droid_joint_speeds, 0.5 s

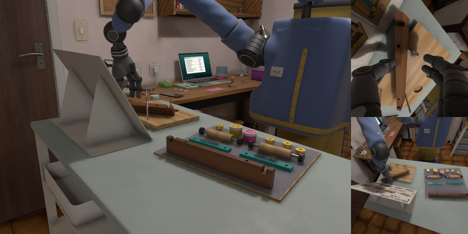R joints 135 27 -145 97 -75 43 -71, 732 -338 70, -27 -16 -95, -83 -47 31, 66, tips 0 -45 177, 15 44 178, -15 44 178. Torso joints 453. Base. Camera 1281 591 319, -62 -73 -29, -76 64 0

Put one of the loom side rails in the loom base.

[0.03, 0.02, 0.00, 0.04, -0.02, 0.00, 0.00, 0.56, 0.000, -0.003, 0.000, 0.000, 0.000, 0.000, 0.000, 0.000, 0.000, 0.000, 0.000, 0.000, 0.000]
